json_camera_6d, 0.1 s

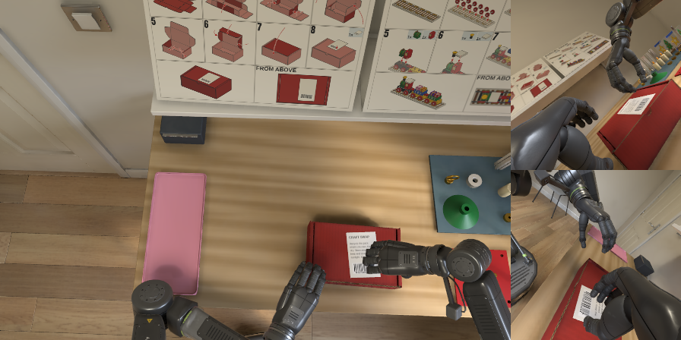R 303 241 1015, -10 32 94, -99 -15 -5, 31, tips 14 23 124, 21 69 126, 4 69 125, -13 69 121, -27 71 110. L 133 273 1004, 29 -31 91, -42 81 41, 66, tips 15 -6 125, 21 -87 125, 4 -87 125, -13 -88 122, -28 -90 109. Base. Camera 1163, -1 -33 -94
{"right": {"position": [0.303, 0.241, 1.015], "rotation": [-0.123, 0.937, -0.327, -0.988, -0.148, -0.052], "gripper": 0.031, "thumb": [0.014, 0.023, 0.124], "index": [0.021, 0.069, 0.126], "middle": [0.004, 0.069, 0.125], "ring": [-0.013, 0.069, 0.121], "little": [-0.027, 0.071, 0.110]}, "left": {"position": [0.133, 0.273, 1.004], "rotation": [0.859, 0.502, -0.103, -0.423, 0.809, 0.408], "gripper": 0.066, "thumb": [0.015, -0.006, 0.125], "index": [0.021, -0.087, 0.125], "middle": [0.004, -0.087, 0.125], "ring": [-0.013, -0.088, 0.122], "little": [-0.028, -0.090, 0.109]}, "base": [0.000, 0.000, 0.000]}

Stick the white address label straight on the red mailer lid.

{"right": {"position": [0.302, 0.239, 1.016], "rotation": [-0.124, 0.935, -0.333, -0.987, -0.150, -0.053], "gripper": 0.031, "thumb": [0.015, 0.023, 0.125], "index": [0.022, 0.071, 0.126], "middle": [0.004, 0.069, 0.125], "ring": [-0.013, 0.070, 0.121], "little": [-0.028, 0.071, 0.109]}, "left": {"position": [0.116, 0.272, 1.002], "rotation": [0.860, 0.501, -0.102, -0.423, 0.810, 0.406], "gripper": 0.066, "thumb": [0.015, -0.006, 0.125], "index": [0.021, -0.087, 0.125], "middle": [0.004, -0.086, 0.125], "ring": [-0.013, -0.088, 0.122], "little": [-0.028, -0.090, 0.109]}, "base": [0.000, 0.000, 0.000]}
